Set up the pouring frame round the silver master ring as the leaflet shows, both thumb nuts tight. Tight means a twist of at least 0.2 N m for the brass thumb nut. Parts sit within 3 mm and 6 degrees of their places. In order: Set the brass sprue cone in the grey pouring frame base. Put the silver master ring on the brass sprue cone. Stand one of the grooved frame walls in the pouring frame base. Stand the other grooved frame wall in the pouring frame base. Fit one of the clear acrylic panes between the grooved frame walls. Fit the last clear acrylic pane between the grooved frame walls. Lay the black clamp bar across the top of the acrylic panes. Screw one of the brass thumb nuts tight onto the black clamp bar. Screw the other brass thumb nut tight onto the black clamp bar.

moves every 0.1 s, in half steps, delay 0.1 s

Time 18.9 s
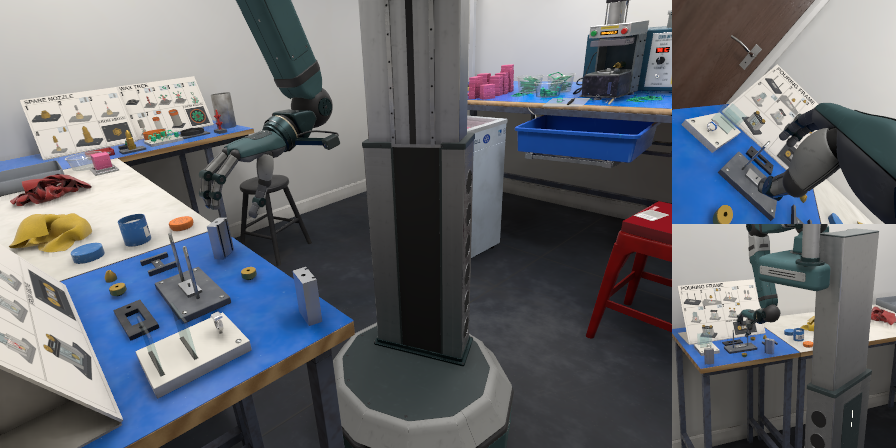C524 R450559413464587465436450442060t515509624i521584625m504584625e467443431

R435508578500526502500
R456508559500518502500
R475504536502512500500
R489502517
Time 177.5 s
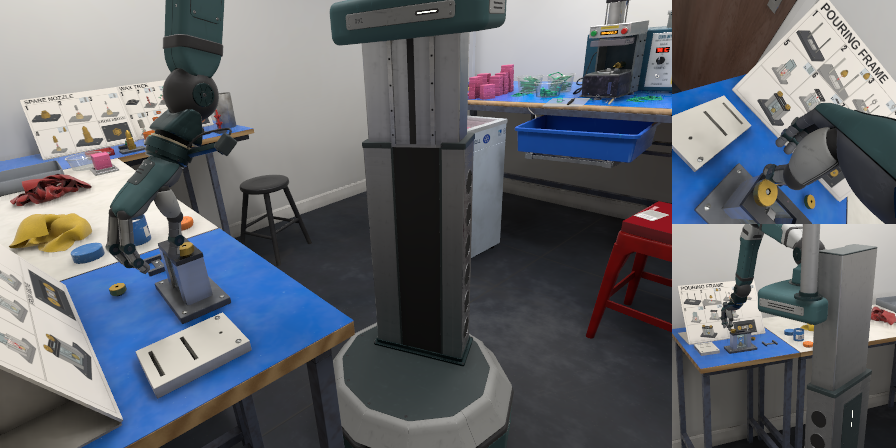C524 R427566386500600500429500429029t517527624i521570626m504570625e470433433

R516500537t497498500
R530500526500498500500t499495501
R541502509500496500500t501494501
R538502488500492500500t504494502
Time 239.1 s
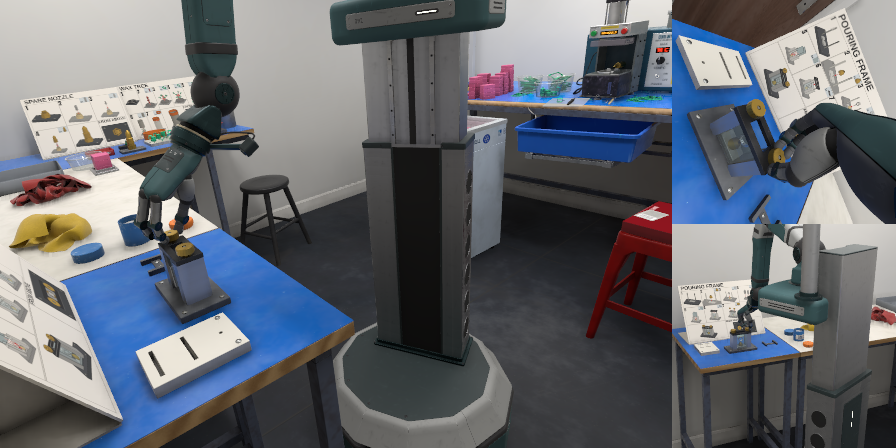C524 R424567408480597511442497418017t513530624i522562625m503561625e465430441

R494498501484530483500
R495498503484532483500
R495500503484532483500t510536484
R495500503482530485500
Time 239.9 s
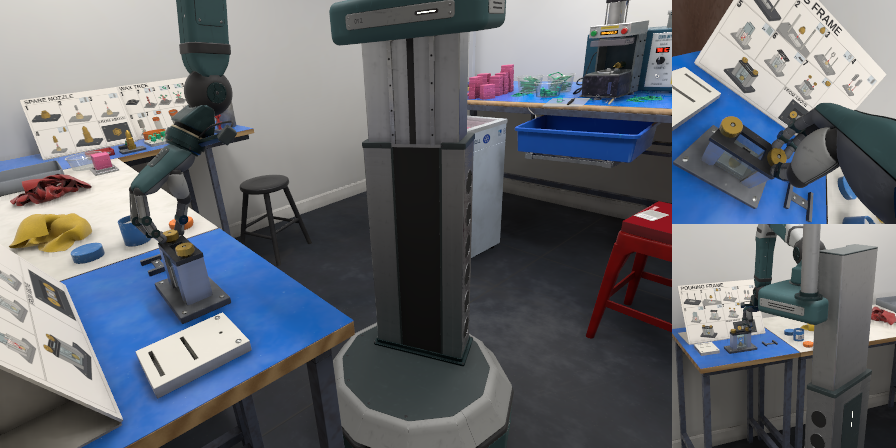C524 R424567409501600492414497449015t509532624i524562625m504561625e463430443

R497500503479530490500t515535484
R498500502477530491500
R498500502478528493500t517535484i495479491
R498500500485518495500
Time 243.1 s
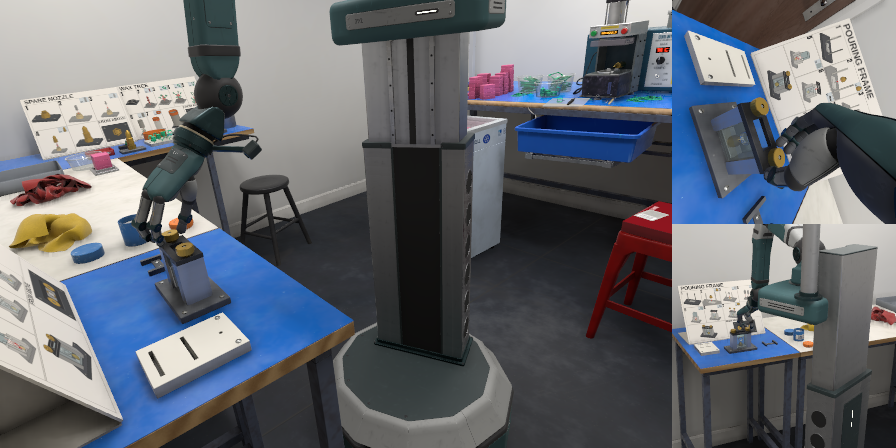C524 R424567408466593514457498410032t515523624i521570625m504570625e465431440

R500500500
R500500500500500500500
hold
R500500500t500501500m500499500
Rt500505500i500496500m500495500
hold
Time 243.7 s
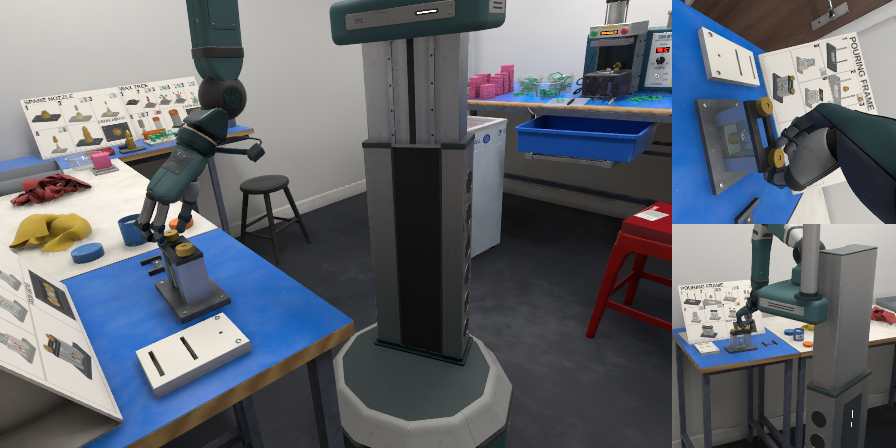C524 R424567408464592514459498409032t515523624i521570625m504570625e465431439

Rt500505500i500496500m500495500
Rt500505500i500496500m500495500
Rt500499500i500496500m500495500
Rt500499500i500495500m500495500
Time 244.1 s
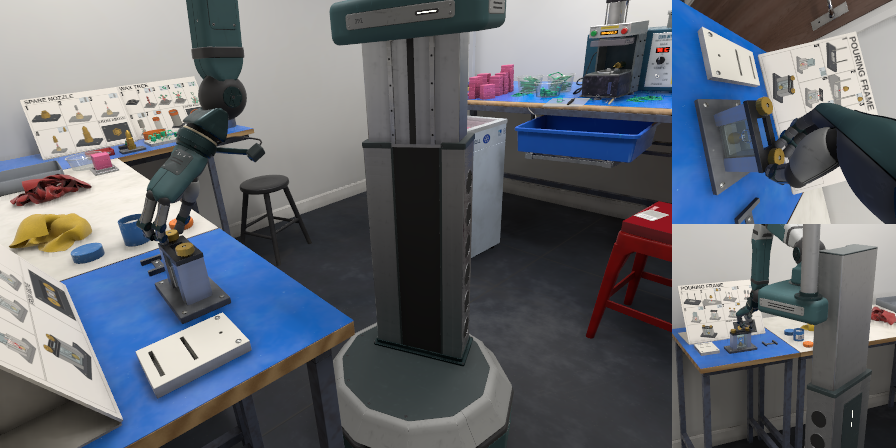C524 R424567408464592514459498409021t515528625i521565625m504563625e465431439

Rt501509498i500496499m500498499
Rt502524493i499489496m500494497
Rt504535485i499481492m500490495
Rt504536483i499479491m501488494
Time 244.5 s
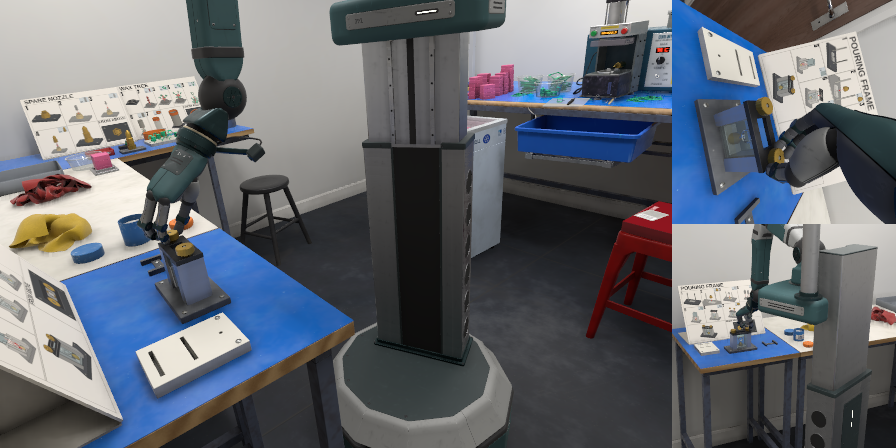C524 R424567408464592514459498409017t515530624i521563625m504562625e465431439

R498500498497508495500t503528489i499484494m501491496
R496500499491520486500i498484494
R494498499487528478500t504531487i498482493m500489495
R494498499487530478500t504530488i498483494m500490496
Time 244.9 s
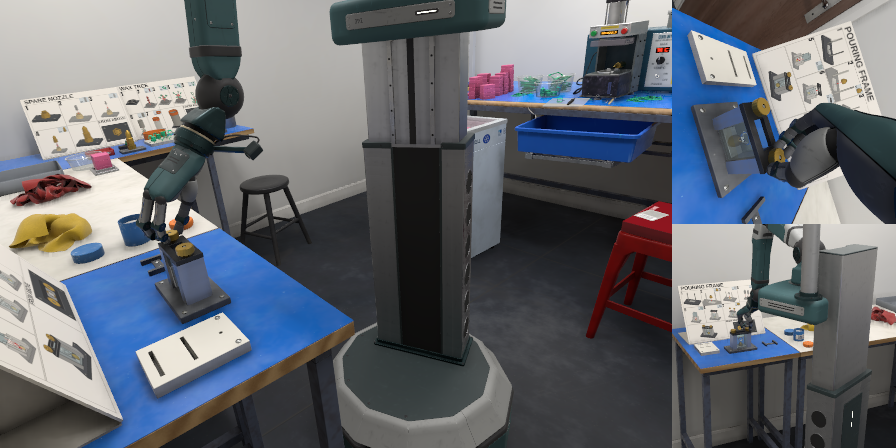C524 R424567408472595513451497413017t514530624i522563625m504562625e465430440

R494498501486530481500t506532487i499482493m500489495
R492498502486530483500t508535484i499480492m501488494
R493498504486530483500
R495498503484530483500t510535484i497482492
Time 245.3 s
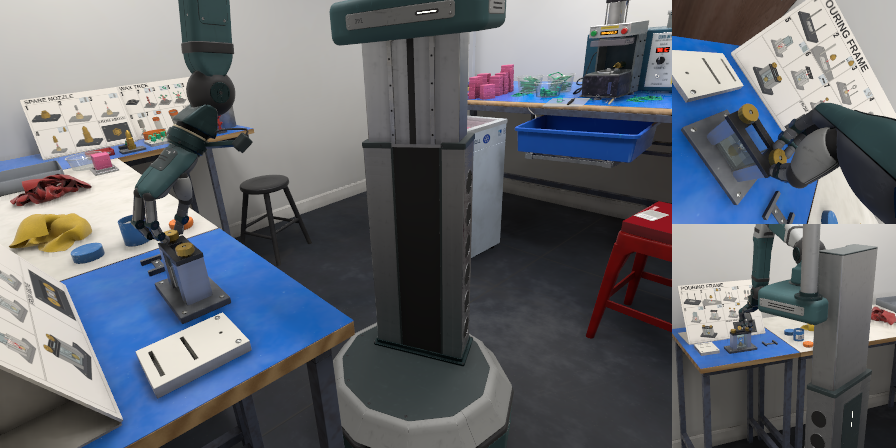C524 R424567408489599506431497427016t511531624i524561625m504562625e464429441

R495498503482532485500t511535484
R495498503482530485500
R495498503483530487500
R495498503481530488500t515534484i499480491m500488495
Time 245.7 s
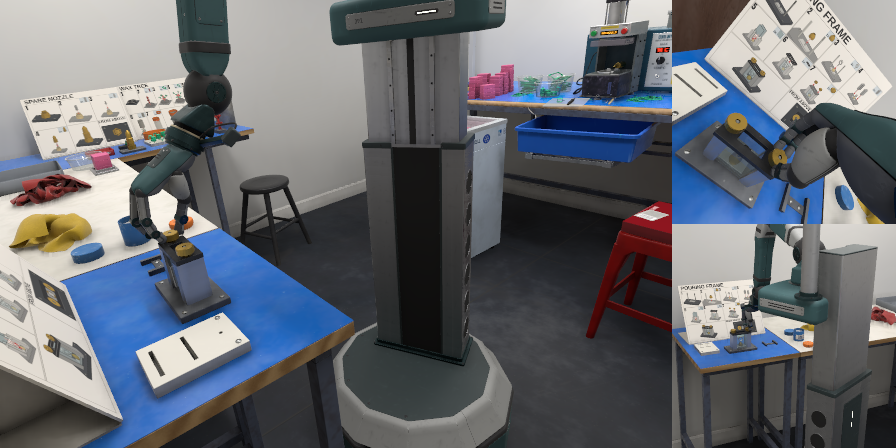C524 R424567408500600495417497444016t508531623i521562625m504561624e463430443

R497500505479530490500
R497500505479530490500
R497500505479530490500t518534485
R497500505477530491500
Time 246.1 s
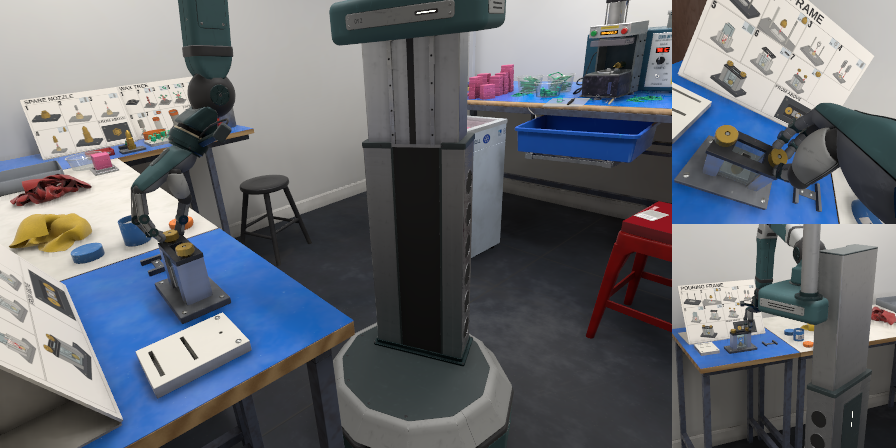C524 R424567409505598481407497463013t506533623i524561625m503561624e462431443

R497498503482524494500t520533485i496479491
hold
R498500498496504501500t521533485
Rt522533485i496477490
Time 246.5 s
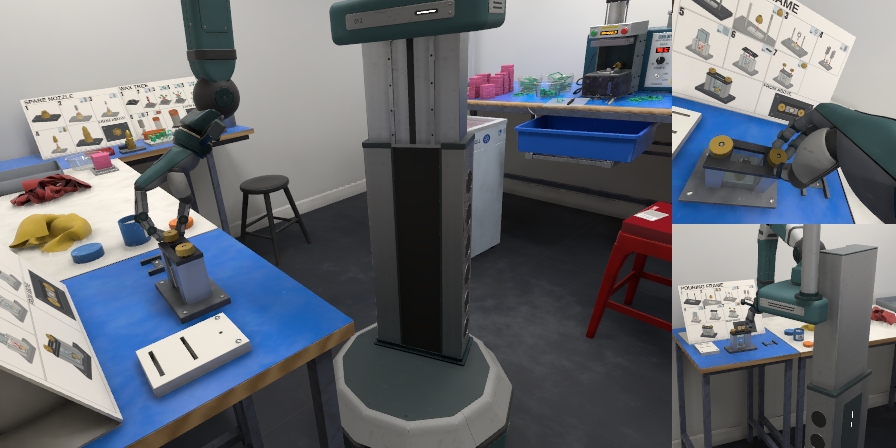C524 R424567409505596473404498473013t507533623i524562625m503560624e461431444

hold
R500500498500500500500t523533484i494477489
Ri490476488m501492497
R501500494i488476487m501493497
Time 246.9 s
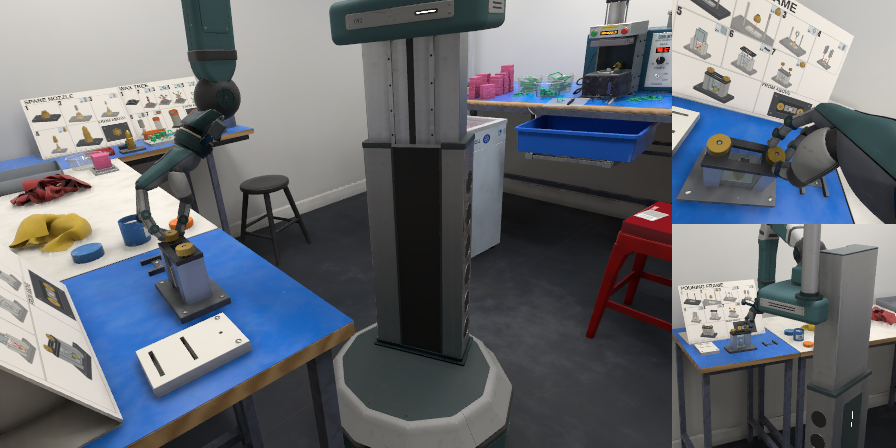C524 R424567410505596473404498473009t510534623i532559624m503558623e461431444

hold
Rt517534483i497475489
Ri499476490m501494498
Ri497474489
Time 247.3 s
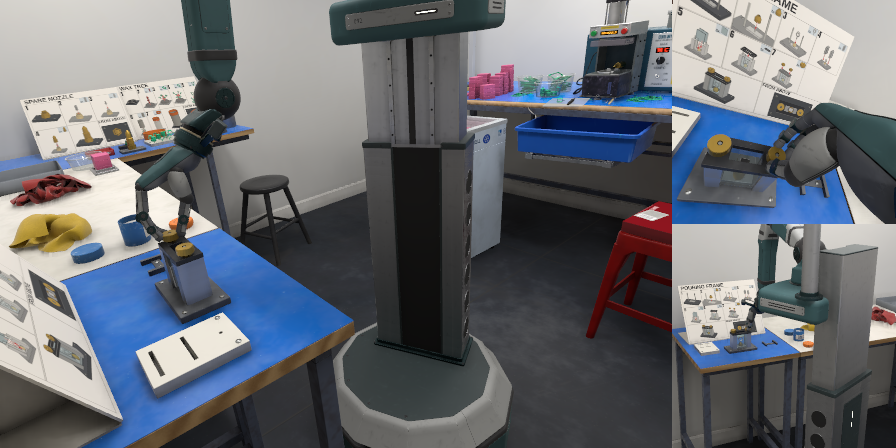C524 R424567410505596473404498473015t518531624i525564625m503558623e461431444

hold
Rt509530487i500478492m501495498
Rt494499501i499494498m501498499
Rt492472512i500507501m500503501
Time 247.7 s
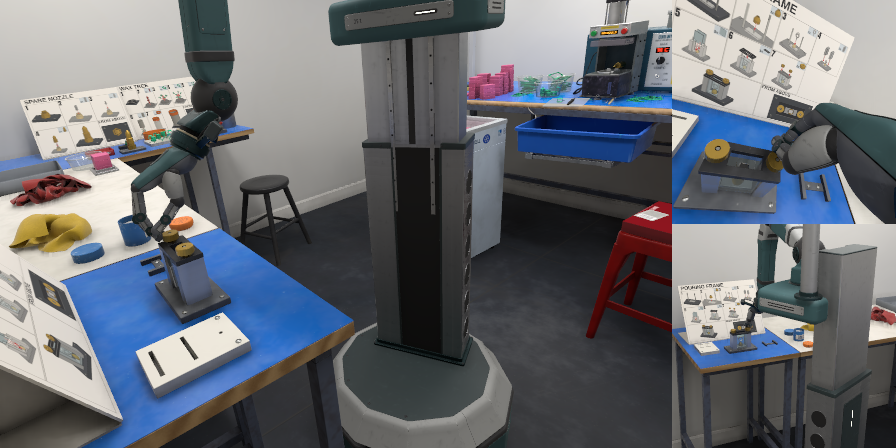C524 R422567408505596472404497473000t530557614i520559624m504556623e461431444

Rt491471510i500509501m499506501
Rt491474508i500509501m499506500
Rt489470507i500508501m500510501
Rt487469506i501503500
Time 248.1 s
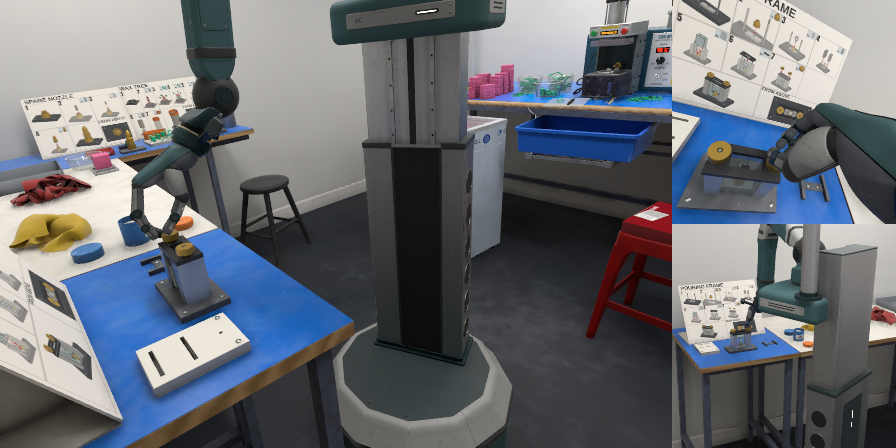C524 R423565408504596471404496474009t525543619i520570625m503564624e462431444

Rt485466506
Rt483464505m501502500
R512514510t481462504
Rt480460503
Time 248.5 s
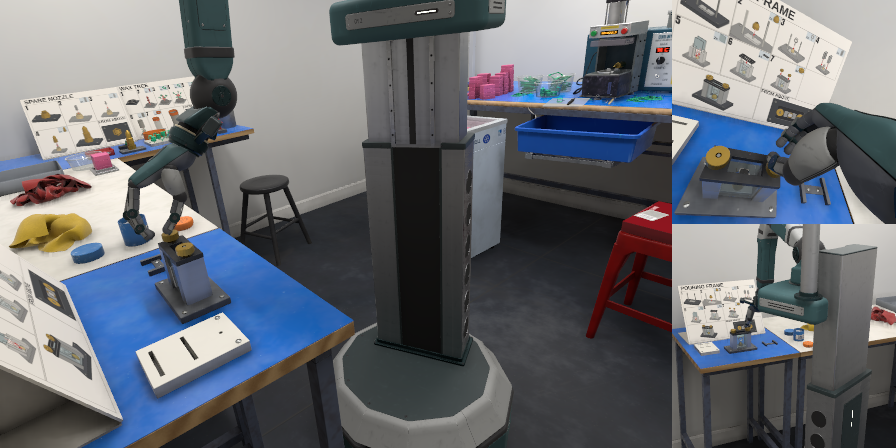C524 R422565407504596471404496474017t522539620i521570625m504570625e462430444

R515516511506496499500t479458501
R515516511508492498500t478457501
R516518509517482502500t478458499
R511522502526468509500t484470498
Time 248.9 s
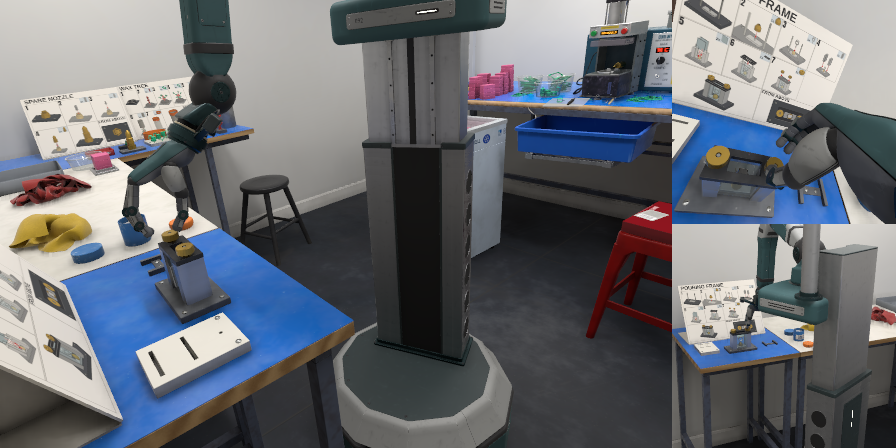C524 R423565409505597474404497471044t508511624i521570625m504570625e462429444

R500502492534450517500t507513501
R505496493540438524500t513525503
R509498494542430532500t513523502
R509500494539430537500
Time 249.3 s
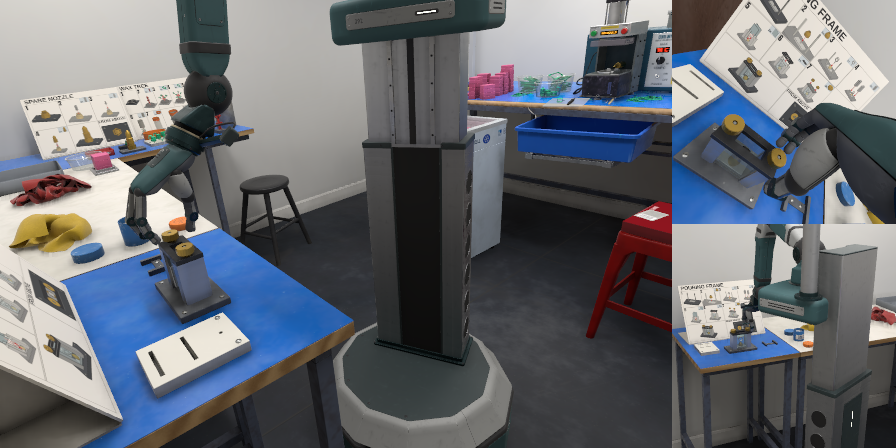C524 R424567408492600503427496432037t512518625i521570625m504570625e464429442

R509502494533436538500
R507502496527446537500t501502500
R506502499516466525500
hold
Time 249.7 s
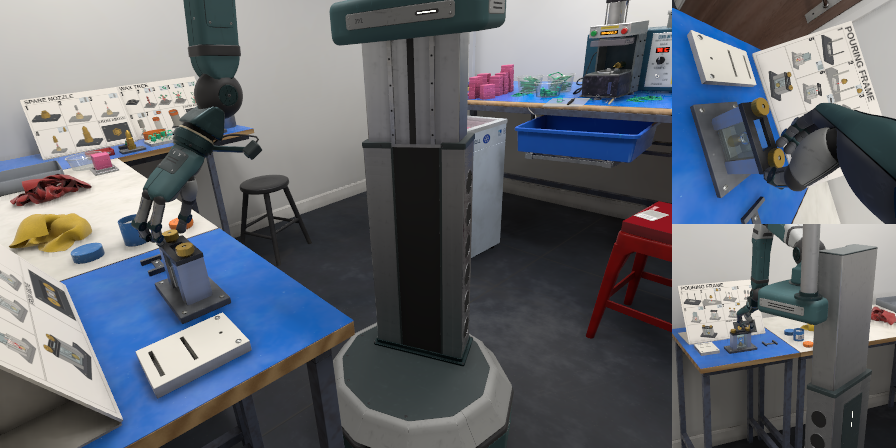C524 R424567408465593514458498409032t515523625i521570625m504570625e465431439

R500500500500498502500
hold
Rt500504500i500497500m500497500
Rt500505500i500496500m500496500
Rt500505500i500496500m500496500
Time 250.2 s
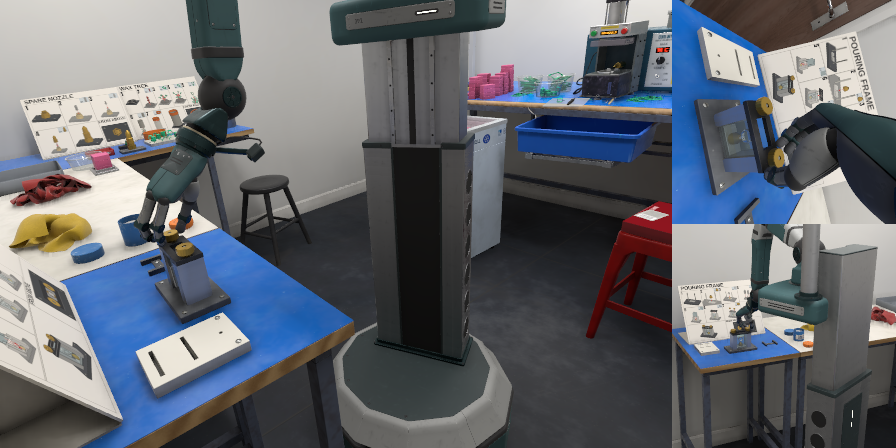C524 R424567408464592514459498409029t515525625i521568625m504569625e465431439

Rt500505500i500496500m500496500
Rt500500499i500496500m500496500
Ri500496500m500496500
Ri500501500m500496500
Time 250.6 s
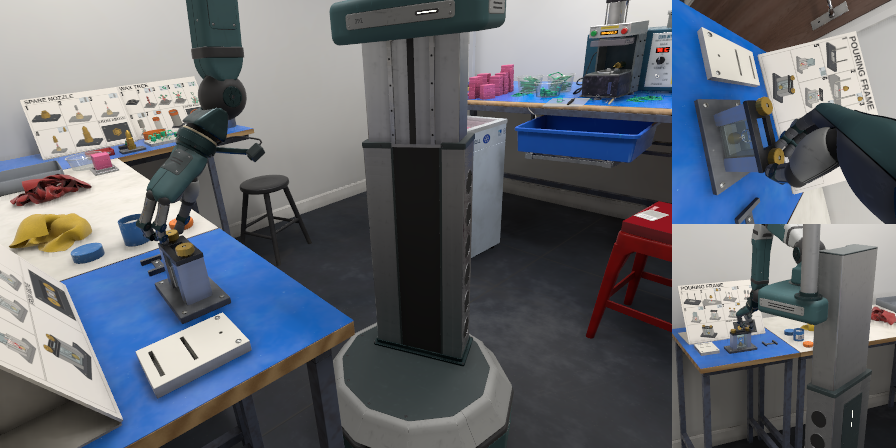C524 R424567408464592514459498409022t515527625i521565625m504564625e465431439

Rm500496500
Rt500503500i500497500m500499500
Rt501515496i500489497m500496498
Rt502519495i500487496m500495497
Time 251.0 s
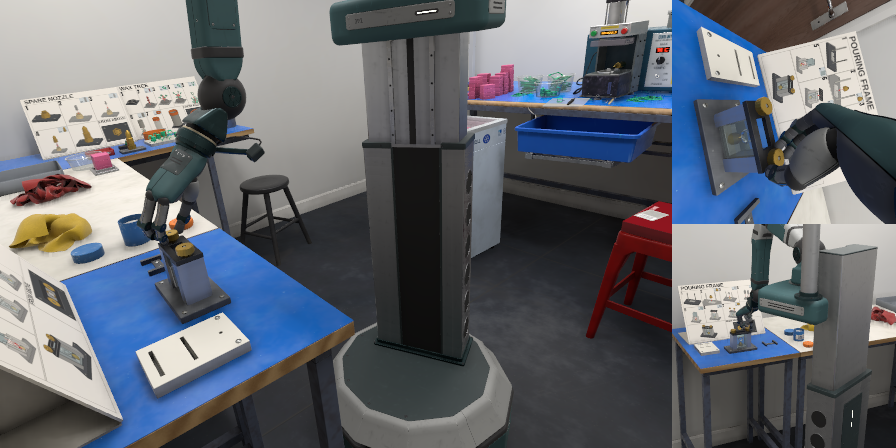C524 R424567408464592514459498409020t515528624i521563625m504561625e465431439

R500500500496510493500t502518495i499488496
R498500500490522484500t502521493i499486495m500494497
R496498501487528478500t502523492i499485494m501493497
R494498501487530478500t503524492i499484494m501492497
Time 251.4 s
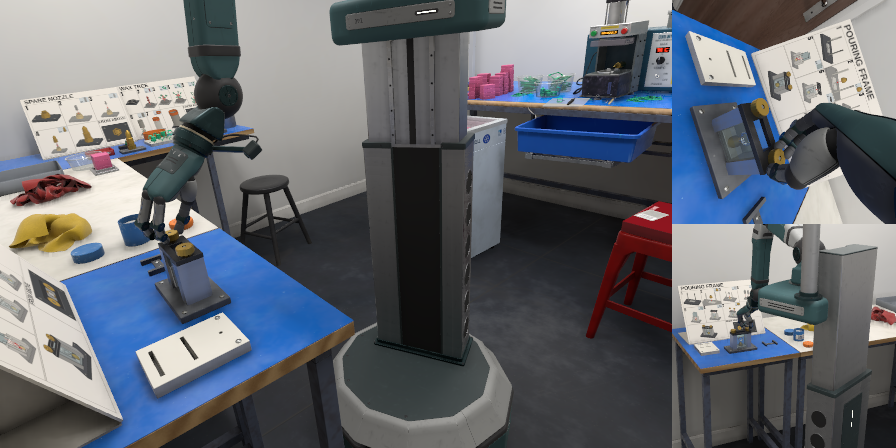C524 R424567408475596512447497415018t514529624i521562625m504561624e465430440

R494498501486530481500t505527490i499482493m501490496
R495498503486530483500t507531488i499480493m500489496
R495498503484530483500t508534485i499479491m500488495
R495498505484530485500t509534485
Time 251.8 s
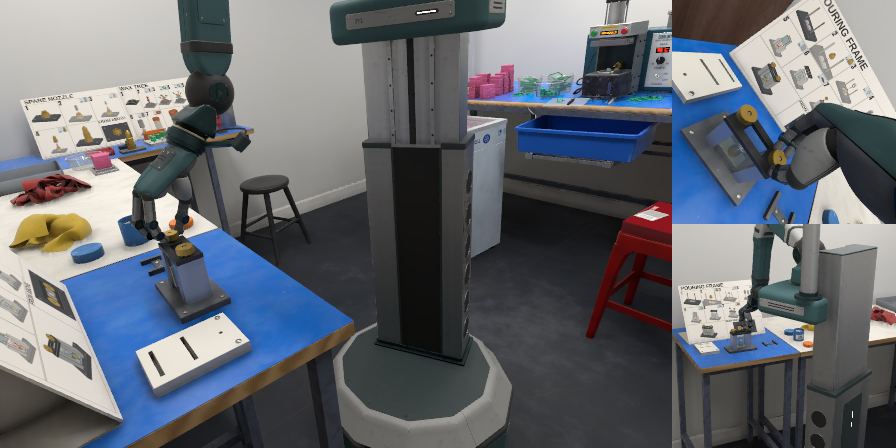C524 R424567408490599506430497428016t510529624i523559625m504561625e464429441

R495500505484530485500t511534485
R497500503482530485500
R497498503481530488500
R497498505481530490500
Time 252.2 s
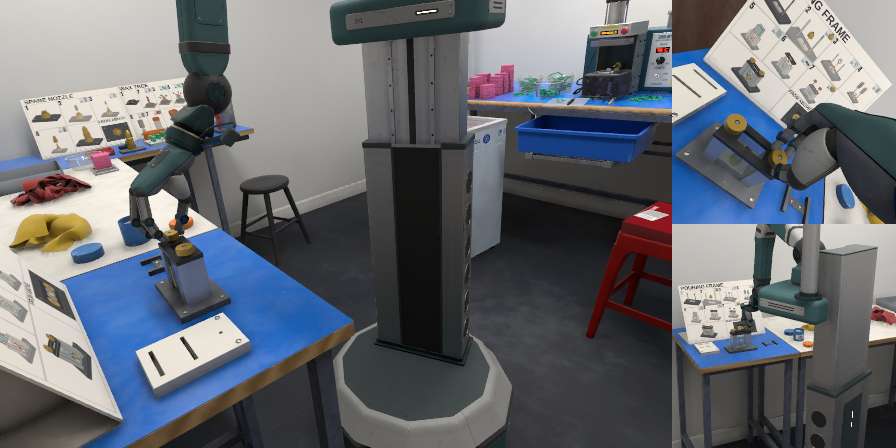C524 R424567408499600496418497443014t509531623i525559625m503561624e463430442

R497498505481530490500t515532486i495480491m501488495
R497500505479530490500
R495500507477530491500t518532486m501487494
R497500507477530491500
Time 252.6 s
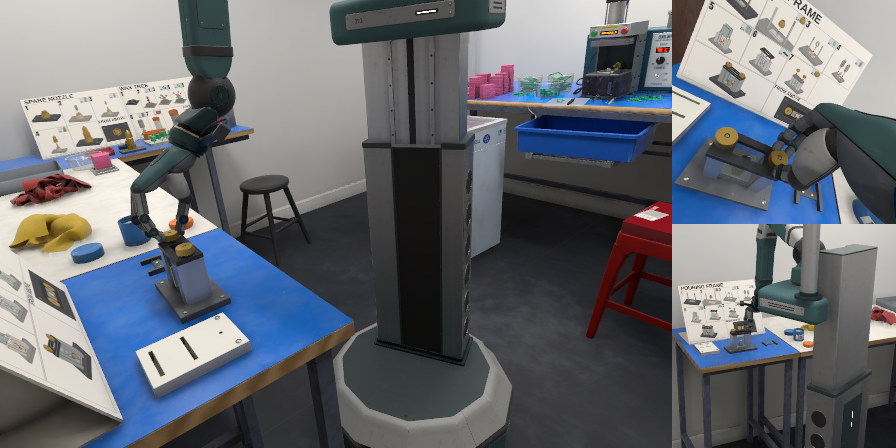C524 R424567408504598479407497464014t506531622i522560625m504561625e462431443

R499500504484520493500t520532486i497478490m501488495
hold
Rt521533485
Rt520533485i505478491
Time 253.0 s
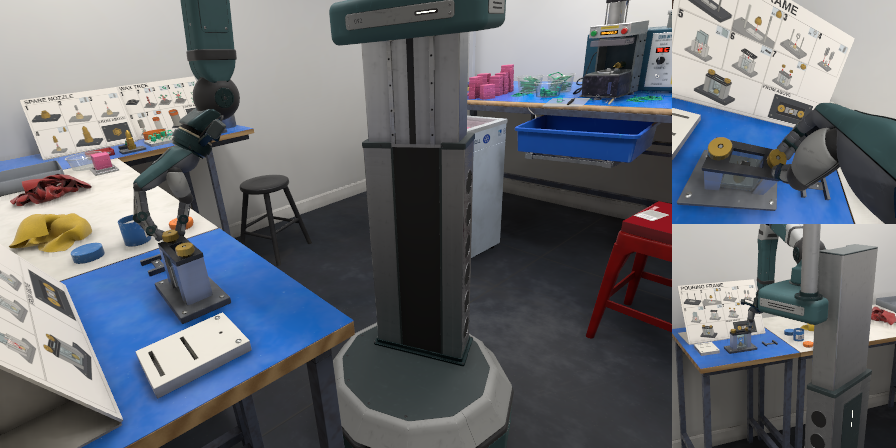C524 R423566409505596472404497473015t509530623i515562625m504559624e461431444

R502500498500500500500
Ri502476490m501492497
Rt507531487m501493497
hold
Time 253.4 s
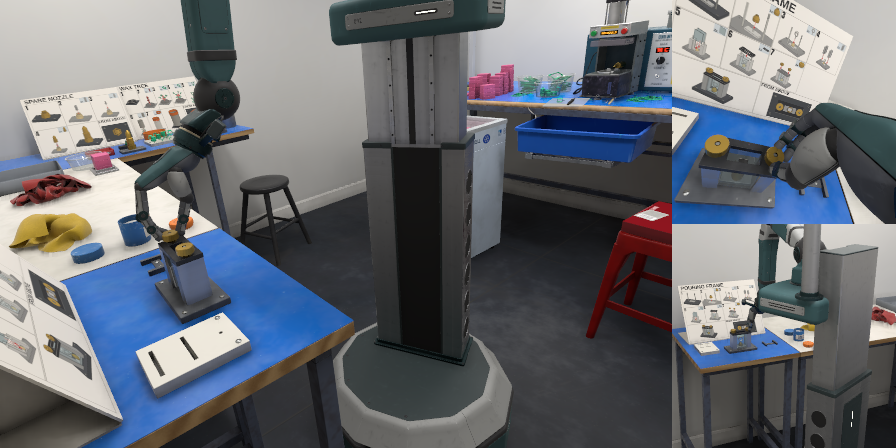C524 R423567410505596472404497473013t512531623i519563626m504556623e461431444

hold
hold
Rt508526490i504479492m500495497
Rt503511497i502491498m500498499
